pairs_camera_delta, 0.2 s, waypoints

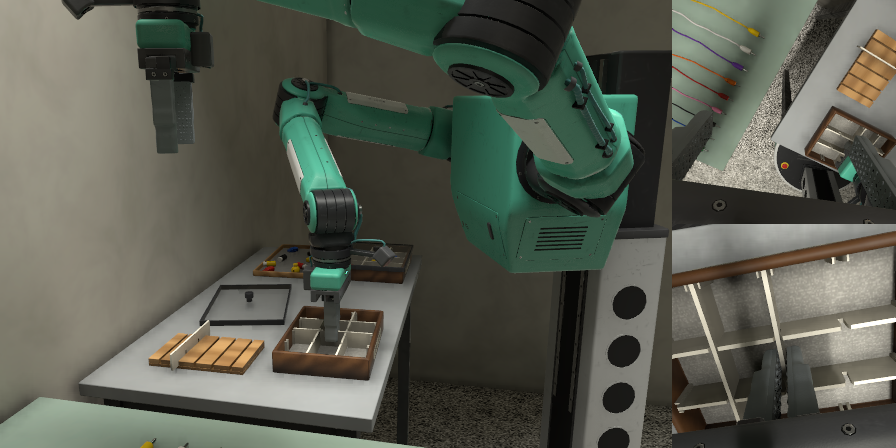R -6 183 944, 1 97 22, -19 22 -96, 6. L -180 -98 636, 1 97 22, -10 -22 97, 110. Camera 419, -1 -97 -22

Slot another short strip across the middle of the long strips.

R: position x=+0 y=+0 z=+0 rotation rx=+0.0 ry=+0.7 rz=-0.1 grip=+12 | L: position x=+0 y=+1 z=-1 rotation rx=+0.0 ry=-0.7 rz=-0.2
